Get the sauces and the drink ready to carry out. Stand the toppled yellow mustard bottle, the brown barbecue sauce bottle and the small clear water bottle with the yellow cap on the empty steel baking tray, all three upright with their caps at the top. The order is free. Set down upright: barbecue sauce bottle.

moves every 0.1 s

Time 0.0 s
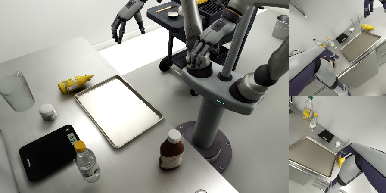C546 R483622460500600500416500446106t516488636i528615637m506616638r482616634 L554621419500600500584500554106t517512636i528385637m505384638r482384634

hold
R498502496498500499500
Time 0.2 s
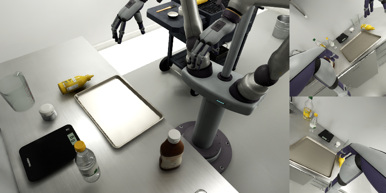C546 R483622460500600500416500446106t516488636i528615637m506616638r482616634 L554621419500600500584500554106t517512636i528385637m506384638r482384634

R496504490496501498500
R494507483493502497500
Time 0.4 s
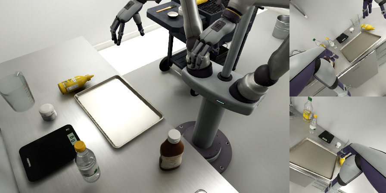C546 R482623457502600496415500447106t516488636i528615637m505616638r482616634 L554621419500600500584500554106t517512636i528385637m506384638r482384634

R491510478490502497500
R489513473488502496500
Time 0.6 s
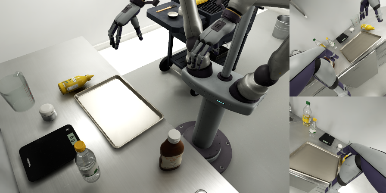C546 R481625453504599490415498448106t516488636i528615637m505616638r482616634 L554621419500600500584500554106t517512636i528385637m505384638r482384634

R487515468486503494500
R486516465484504494500
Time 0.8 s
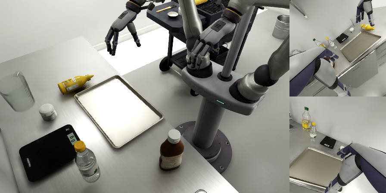C546 R477629443509597477413496450106t516488636i528615637m506616638r482616634 L554621419500600500584500554106t517512636i528385637m506384638r482384634

R486517464483504494500
R486518463483504494500
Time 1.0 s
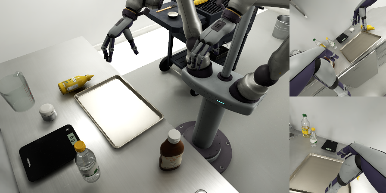C546 R474632435513593465412494453106t516488636i528615637m505616638r482616634 L554621419500600500584500554106t517512636i528385637m505384638r482384634

R485518462483504494500
R485518463483504494500
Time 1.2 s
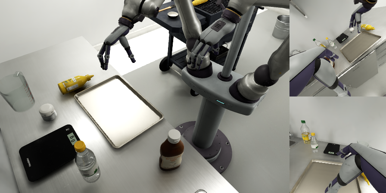C546 R471636426516587453410493457106t516488636i528615637m505616638r482616634 L554621419500600500584500554106t517512636i528385637m506384638r482384634

R485518463483504494500
R486518462483504494500
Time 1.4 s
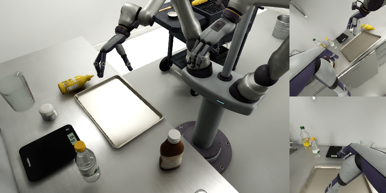C546 R468640417518579442409492460106t516488636i528615637m505616638r482616634 L554621419500600500584500554106t517512636i528385637m506384638r482384634

R486519462483504494500
R485519462483504494500
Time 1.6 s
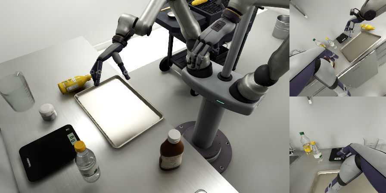C546 R465644409520571432407492464106t516488636i528615637m505616638r482616634 L554621419500600500584500554106t517512636i528385637m505384638r482384634

R485519462483504493500
R485519461482503493500
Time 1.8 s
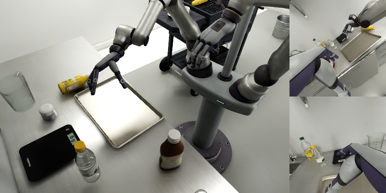C546 R462647400522560423406493467106t516488636i528615637m505616638r482616634 L554621419500600500584500554106t517512636i528385637m506384638r482384634

R484518462482503494500
R484518462483503494500
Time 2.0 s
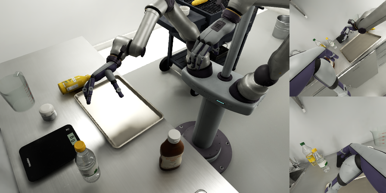C546 R459651391523549416405493470106t516488636i528615637m505616638r482616634 L554621419500600500584500554106t517512636i528385637m505384638r482384634

R485519462483504493500
R485520462484504493500
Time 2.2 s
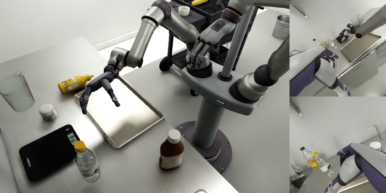C546 R456655382523537410404495474106t516488636i528615637m506616638r482616634 L554621419500600500584500554106t517512636i528385637m506384638r482384634

R486519461484504494500
R487518463484504494500
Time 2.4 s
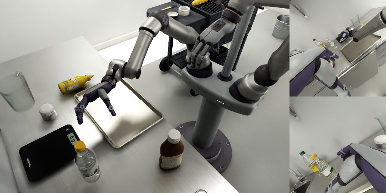C546 R453658374522525406403496476106t516488636i528615637m506616638r482616634 L554621419500600500584500554106t517512636i528385637m506384638r482384634

R488516466486503494500
R489514470488503495500
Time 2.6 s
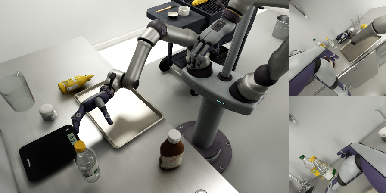C546 R451661368521517404402498478106t516488636i528615637m505616638r482616634 L554621419500600500584500554106t517512636i528385637m505384638r482384634

R491512475489503496500
R494509480491502497500
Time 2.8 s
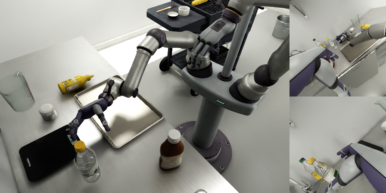C546 R448664362520506402402499480106t516488636i528615637m506616638r482616634 L554621419500600500584500554106t517512636i528385637m505384638r482384634

R495507485494502498500
R497505490496502499500
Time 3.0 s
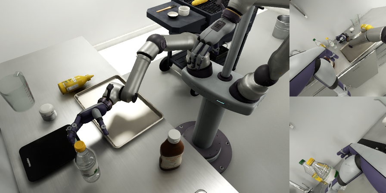C546 R447664359519503402402499481106t516488636i528615637m506616638r482616634 L554621419500600500584500554106t517512636i528385637m506384638r482384634

R499503494497501499500
R499501497
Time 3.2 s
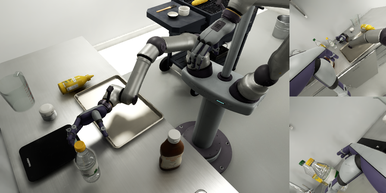C546 R447665358518500402402500482106t516488636i528615637m505616638r482616634 L554621419500600500584500554106t517512636i528385637m505384638r482384634

hold
hold
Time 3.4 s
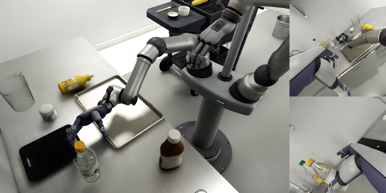C546 R447665357518500402402500482106t516488636i528615637m506616638r482616634 L554621419500600500584500554106t517512636i528385637m506384638r482384634

R501500499
R504500490
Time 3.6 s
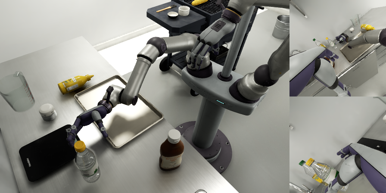C546 R447665357518500402402500482106t516488636i528615637m506616638r482616634 L554621419500600500584500554106t517512636i528385637m506384638r482384634

R508500479
R511500471
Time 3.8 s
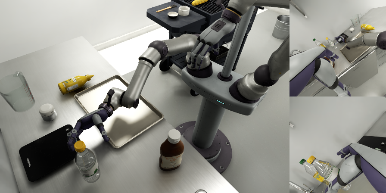C546 R449665351518500402402500482106t516488636i528615637m505616638r482616634 L554621419500600500584500554106t517512636i528385637m505384638r482384634

R512499468
R510499470
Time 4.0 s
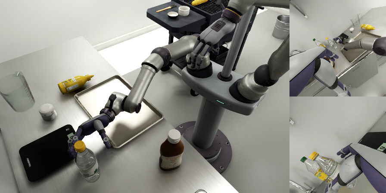C546 R452665344518500402402500482106t516488636i528615637m506616638r482616634 L554621419500600500584500554106t517512636i528385637m506384638r482384634

R508499476
R506500483
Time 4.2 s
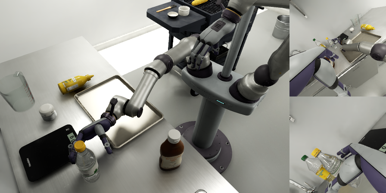C546 R454665340518500402402500482106t516488636i528615637m506616638r482616634 L554621419500600500584500554106t517512636i528385637m506384638r482384634

R505500488
R502500493
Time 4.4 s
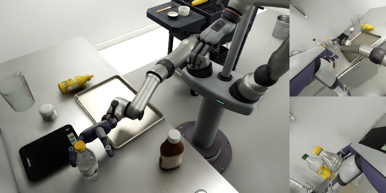C546 R455665338518500402402500482106t516488636i528615637m505616638r482616634 L554621419500600500584500554106t517512636i528385637m505384638r482384634

R501500496
hold
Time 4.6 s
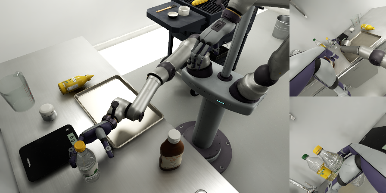C546 R455665337518500402402500482106t516488636i528615637m505616638r482616634 L554621419500600500584500554106t517512636i528385637m506384638r482384634

hold
hold
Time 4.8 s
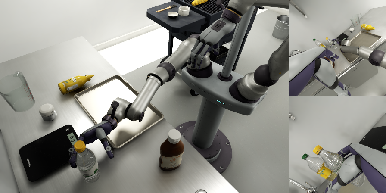C546 R455665337518500402402500482106t516488636i528615637m506616638r482616634 L554621419500600500584500554106t517512636i528385637m505384638r482384634

hold
Rt501503500i500504498m500489501r501493501
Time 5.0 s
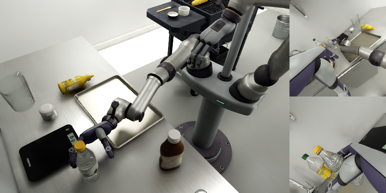C546 R455665337518500402402500482106t517488636i528615637m505615638r482616634 L554621419500600500584500554106t517512636i528385637m506384638r482384634

Rt503512502i499492502r501490502
Rt503524504i499490503m500490501r501490502
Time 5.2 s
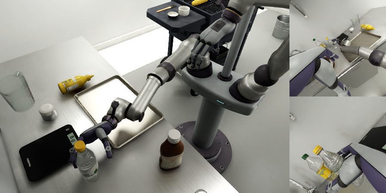C546 R455665337518500402402500482097t518496637i528612638m505607639r483608635 L554621419500600500584500554106t517512636i528385637m505384638r482384634

Rt502523503i499490503m500498500r501489501
Rt502524501i499490502m500490500r501489501
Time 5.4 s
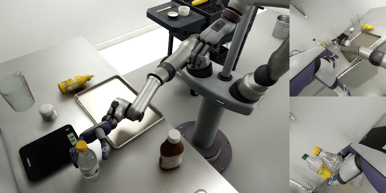C546 R455665337518500402402500482077t520512640i527606640m505605639r484603636 L554621419500600500584500554106t517512636i528385637m505384638r482384634

Rt502524499i499489502m500489500r501489501
Rt503523498i499489502m500494502r501490500
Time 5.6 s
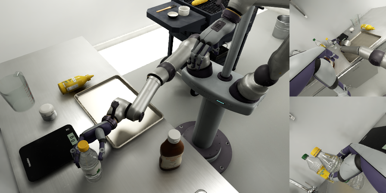C546 R455665337518500402402500482059t521524639i527599641m506598639r484598637 L554621419500600500584500554106t517512636i528385637m505384638r482384634

Rt502521496i499489501m500496502r501490500
Rt501521496i499489501m500496502r501490500
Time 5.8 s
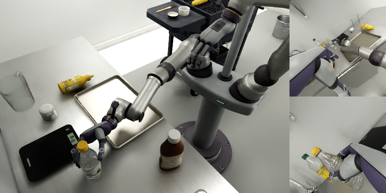C546 R455665337518500402402500482057t522525639i527598641m505598641r484596636 L554621419500600500584500554106t517512636i528385637m505384638r482384634

Rm500496502r501490500
Rm500496502
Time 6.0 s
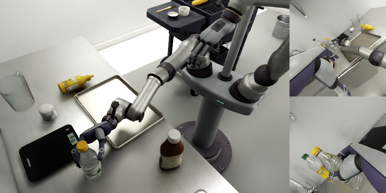C546 R455665337518500402402500482056t522525639i527598641m506597642r484595637 L554621419500600500584500554106t517512636i528385637m506384638r482384634

Rt499521496m500494501
R500499500i499491501m500494500
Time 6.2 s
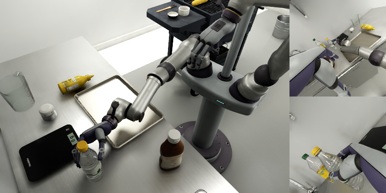C546 R455665337518500402402500482056t522524640i527598641m506596643r484595637 L554621419500600500584500554106t517512636i528385637m506384638r482384634

R500496501m500494500
R501492503
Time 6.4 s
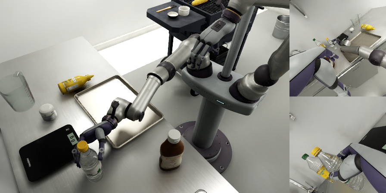C546 R455665337518500402402500482056t521524640i527597642m506596643r484595637 L554621419500600500584500554106t517512636i528385637m506384638r482384634

R503487506500499500500
R506483509
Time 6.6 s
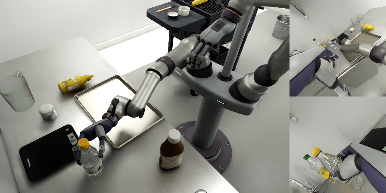C546 R456662339519500402402500481056t521524640i527597642m506596643r484595637 L554621419500600500584500554106t517512636i528385637m506384638r482384634

R509480515
R511478522
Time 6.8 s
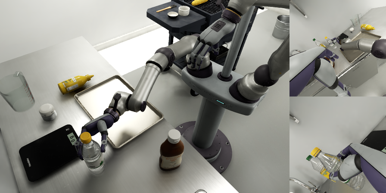C546 R458657342519500402402500481056t521524640i527597642m505596643r484595637 L554621419500600500584500554106t517512636i528385637m506384638r482384634

R512476531
R513478539500500500500
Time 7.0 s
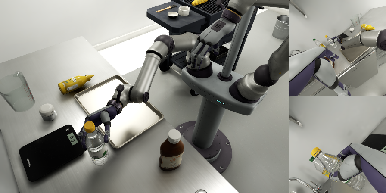C546 R460653350518500402402500482056t521524640i527597642m505596643r484595637 L554621419500600500584500554106t517512636i528385637m506384638r482384634

R513480544
R510485547500499500500
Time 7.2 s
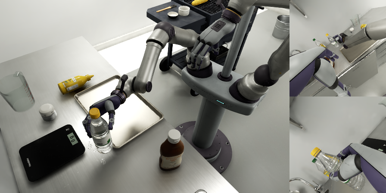C546 R463649359518500402402500482056t521524640i527597642m506596643r484595637 L554621419500600500584500554106t517512636i528385637m505384638r482384634

R507490549500497501500
R506494550500495500500
